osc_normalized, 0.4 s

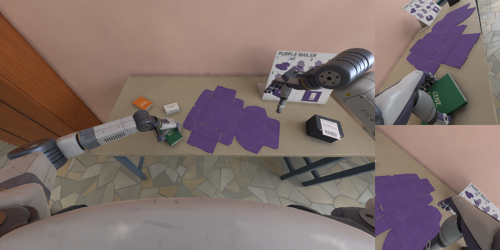R 512 -358 1040, 0 0 -100, 100 0 0, 96, tips 15 -12 123, 21 106 124, 4 106 125, -13 107 122, -28 104 102. L 494 92 794, 1 0 -100, -61 79 -1, 81, tips 15 1 125, 21 -93 125, 4 -95 125, -13 -93 121, -28 -92 108. Base. Head 0 54. Camera 122 0 1402, 58 0 -81, 0 -100 0

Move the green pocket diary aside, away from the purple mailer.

[0.000, 0.000, 0.000, 0.000, 0.000, 0.000, -1.00, 0.000, 0.000, 0.000, 0.000, 0.000, 0.000, 0.000, 0.000, 0.000, 0.000, 0.000, 0.000, 0.000, 0.000, 0.000, 0.002, 0.011, 0.075, -0.004, 0.001, -0.008, -0.37, 0.000, 0.000, 0.000, 0.003, 0.006, -0.002, 0.000, -0.014, 0.004, -0.001, 0.009, 0.000, 0.000, 0.000, 0.000, 0.000, 0.000, 0.000, 0.000, 0.000]
